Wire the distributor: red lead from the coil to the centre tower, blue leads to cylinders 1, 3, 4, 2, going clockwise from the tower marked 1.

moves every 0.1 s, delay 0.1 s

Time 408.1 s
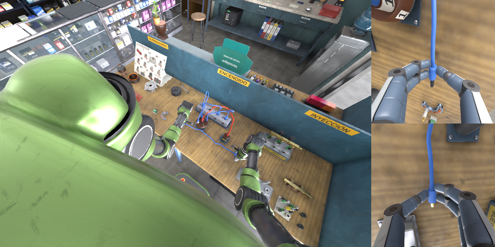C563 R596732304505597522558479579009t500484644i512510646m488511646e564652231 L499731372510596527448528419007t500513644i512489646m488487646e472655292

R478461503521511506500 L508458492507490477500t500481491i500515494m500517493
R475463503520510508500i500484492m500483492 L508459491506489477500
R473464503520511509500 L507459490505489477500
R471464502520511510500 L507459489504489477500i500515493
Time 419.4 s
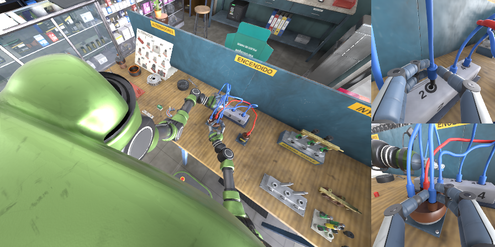C563 R558687349527500596596492473009t500485643i512510646m488511646e551658210 L576679389595520525524506403011t500514644i512487646m488484647e484645316

hold
R500500500498500501500
hold
R500501499
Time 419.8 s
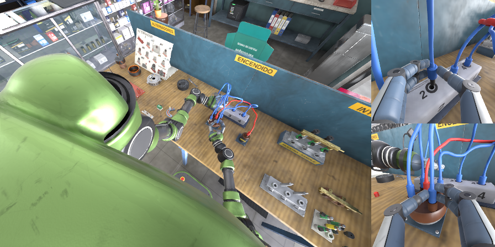C563 R557686348527501596596492473009t500485643i512510646m488511646e551657208 L575679388595520525524505403011t500514644i512487646m488484647e483645315

hold
hold
R500501499499500500500 L499500499
L498501499503500503500
R500501498 L498503498505500504500
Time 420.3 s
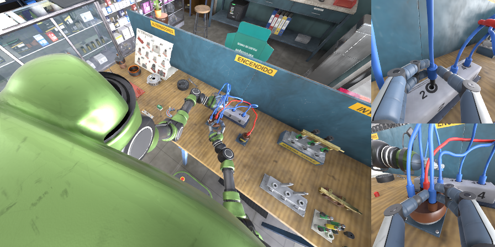C563 R557686348527501596596493473008t500485643i512510646m488511646e551657208 L575679388595520525524506403011t500514644i512487646m488484647e483645315

R500501498499501500500 L498504498505500504500
L499505498
L500505499
L500506499
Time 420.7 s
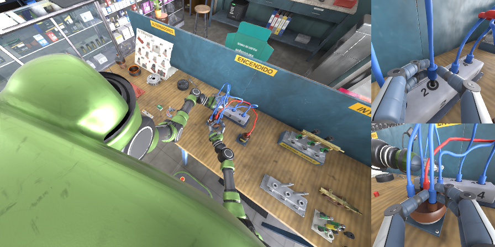C563 R557686348528502596596492473008t500485643i512510646m488511646e551657207 L575680388594522526524511404011t500514644i512487646m488484647e483646314

L500506499
L500507499
L500508499
L500507499
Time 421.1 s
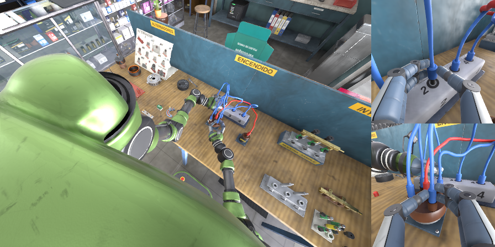C563 R557686348528502596596492472008t500485643i512510646m488511646e551657207 L575682388594522526524511404011t500514644i512487646m488484647e483646314

L500507499
L499508498
L499509499500500501500
L499509499
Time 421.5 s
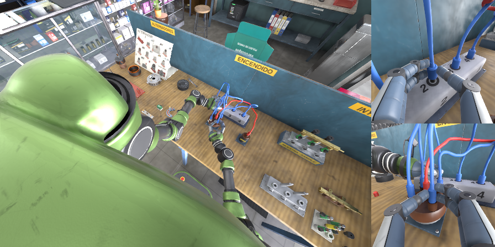C563 R557686348528502596596492472008t500485643i512510646m488511646e551657207 L575684388594522526524511404011t500514644i512487646m488484647e484645315

L500509499
L500510498
L500512498
L499514498
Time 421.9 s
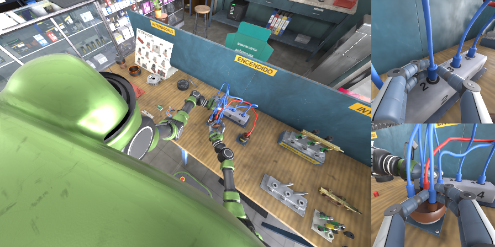C563 R557686348528502596596492472008t500485643i512510646m488511646e551658208 L575686388594522526524512404011t500513644i512486646m488484647e484645316

L499514499
L499514499
L499514498
L499515498
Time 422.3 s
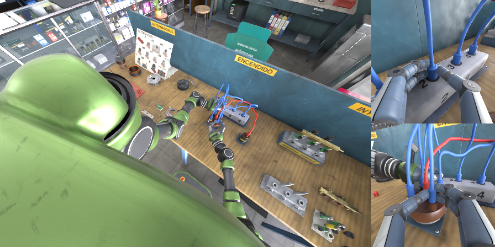C563 R557686348528502596596492472008t500485643i512510646m488511646e551658208 L575688389594521526524512404011t500514644i512486646m488485647e485644318

L499517498
R500500500 L500500500500500500500
L500500499499500502500
hold
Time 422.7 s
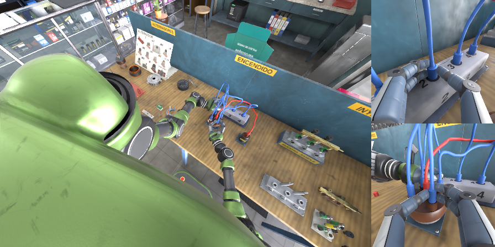C563 R558686349528502596596492472008t500485643i512510646m488511646e551658209 L575688389594520526524512404011t500514644i512486646m488484647e485643319

hold
hold
hold
Ri500483492 L499500498499499501500t500480490
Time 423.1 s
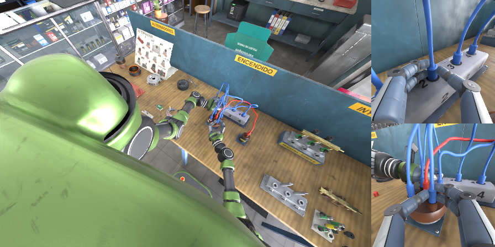C563 R557686348528502596596492472008t500485643i512510646m488511646e551658208 L575688388594522526524512404011t500514644i512486646m488484647e484644317

R500499500t500514494i500488494m500487494 Lt500484493i500514494m500516493
Rt500503499i500500498m500500498 L499499498t500497498i500503498m500505497
R500498499t500493502i500511500m500510500 L498499499t500507501i500494500m500496499
R499495493t500491502i500513500m500512500 L493497498t500510501i500492500m500494499
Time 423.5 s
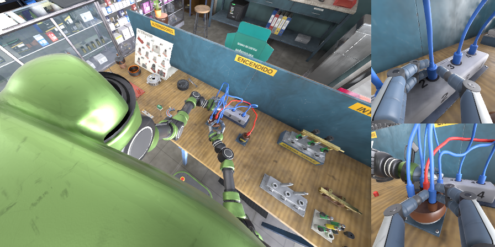C563 R557686348528503596596492472010t500484643i512511646m488512646e550658207 L575688388594523526524511404013t500514644i512486646m488483647e484645316

R498492486t500490503i500513501m500513501 L485495498499499500500t500510501i500491500m500494499
R498487476i500507501m500507501 L473491498498498501500t500506501i500492500m500494499
R499483468498500501500t500498500i500502500m500502500 L462488498498496502500t500502500i500497500m500494499
R507482460495500502500 L452487498496494504500i500500501m500495500
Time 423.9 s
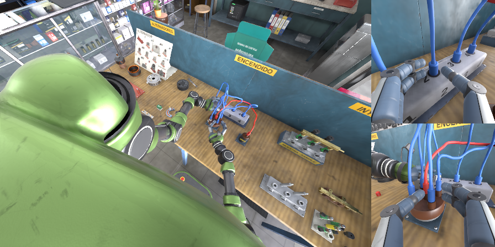C563 R556684343528503596596492472032t500475646i512524647m488524647e550658203 L570687387593524527525510404029t500524645i512477646m488479646e481646313

R519482456492500503500i500499500m500499500 L444488498495492506500t500499500i500502500
R533487453489500504500 L438488496494490507500m500499501
R544493453486500506500 L434488494493488508500m500502501
R552498453483500506500 L433487490492486508500
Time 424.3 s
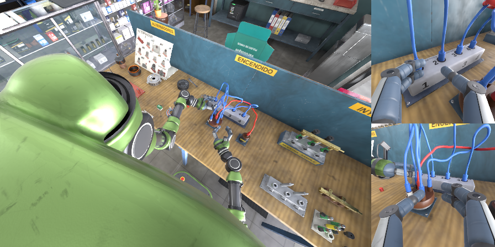C563 R563679330527512595596493474031t500475645i512523646m488523647e548657190 L552683388589531534533507406030t500523645i512478646m488475646e474651305

R555501454482500507500 L433486487491485509500
R557502454481500507500 L434484482491485509500
R558503454481500507500 L435482478491484509500
R559502454481500507500 L437481474491484509500
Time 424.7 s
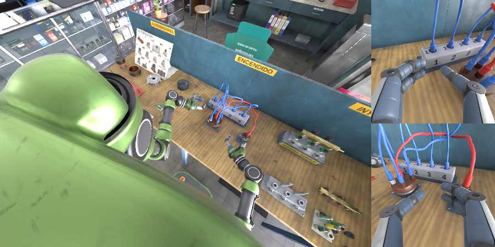C563 R580679315524533591597496475031t500475645i512523646m488523647e540655185 L530679385579544544548502412028t500523645i512478646m488478647e467656292

R558502456481500507500 L440480471491483509500
R552502460483500506500 L448481471492485508500
R543502467486500505500 L458483474493487506500
R528501478491500503500 L473489482496491504500
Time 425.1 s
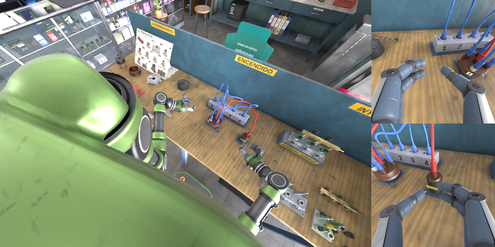C563 R597681301521552583597499476031t500475645i512523646m488523647e538656192 L511673377565555552562500422028t500523645i512478646m488478647e464657278

R515500489495500502500 L486494490
hold
hold
hold
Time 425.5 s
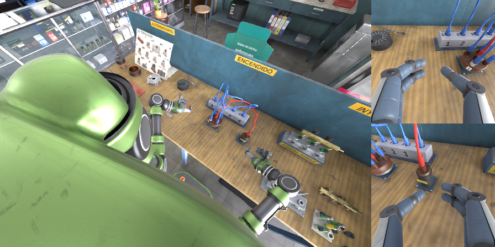C563 R602681297519557580597500476031t500475645i512523646m488523647e540657196 L506671374561558554567500426028t500523645i512478646m488478647e464658272

hold
hold
hold
hold
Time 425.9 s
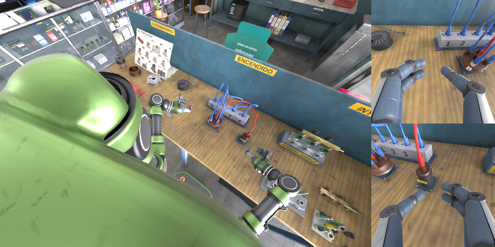C563 R602681297519557580597500476031t500475645i512523646m488523647e540657196 L506671374561558554567500426028t500523645i512478646m488478647e464658272

hold
hold
hold
hold
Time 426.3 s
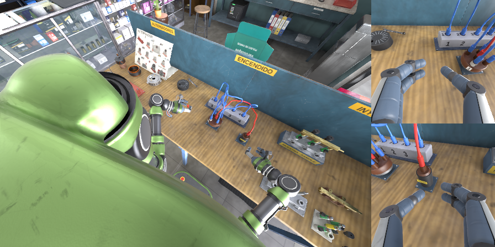C563 R602681297519557580597500476031t500475645i512523646m488523647e540657196 L506671374561558554567500426028t500523645i512478646m488478647e464658272

done
